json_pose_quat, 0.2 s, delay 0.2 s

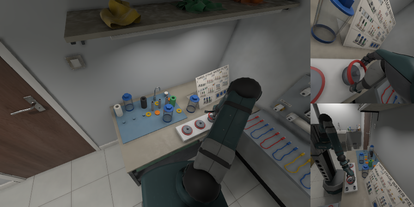R 498 -411 87, -8 -12 -99, 84 -54 -1, 79, tips 14 1 125, 24 95 126, 6 94 125. Base. Head -10 49. Camera 17 159 893, 65 -11 -75, -17 -98 0
{"arm": {"position": [0.498, -0.411, 0.087], "rotation": [0.033, 0.875, 0.478, -0.066], "gripper": 0.079, "thumb": [0.014, 0.001, 0.125], "index": [0.024, 0.095, 0.126], "middle": [0.006, 0.094, 0.125]}, "base": [0.000, 0.000, 0.000], "head": [-0.175, 0.854]}

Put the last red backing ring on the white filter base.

{"arm": {"position": [0.498, -0.411, 0.072], "rotation": [0.035, 0.875, 0.479, -0.065], "gripper": 0.064, "thumb": [0.015, 0.012, 0.126], "index": [0.024, 0.090, 0.126], "middle": [0.006, 0.089, 0.125]}}
